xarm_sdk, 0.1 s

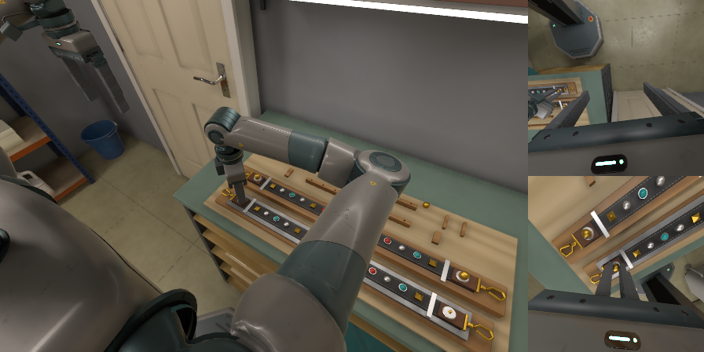R 459 57 60, 0 0 -100, -71 -70 0, 15. L 401 398 334, 0 0 -100, 0 100 0, 128. Base. Camera 118 -285 666, 54 39 -74, 51 -86 -8
right.set_servo_cartesian([459.0, 57.1, 60.4, -179.8, -0.1, -45.4])
right.set_gripper_position(103)
left.set_servo_cartesian([401.2, 398.1, 333.6, -179.8, -0.2, 179.9])
left.set_gripper_position(850)
base.move(0.0, 0.0, 0.0)

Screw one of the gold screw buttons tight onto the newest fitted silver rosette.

right.set_servo_cartesian([458.2, 57.3, 57.6, -180.0, 0.1, -39.3])
right.set_gripper_position(0)
left.set_servo_cartesian([401.5, 398.1, 333.5, -179.8, -0.2, 179.9])
base.move(0.1, 0.0, 0.0)
